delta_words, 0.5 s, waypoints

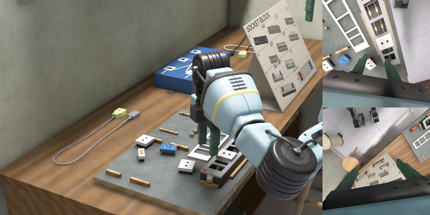R 474 408 1512, 0 100 0, -85 0 -52, 110. L 113 642 1151, 0 100 1, 40 1 -92, 50. Base. Camera 733, 0 42 91, 100 0 0

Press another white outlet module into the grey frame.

R right 0 L left 49 down 11 near 7 cw 37 tipleft 1 B500500500
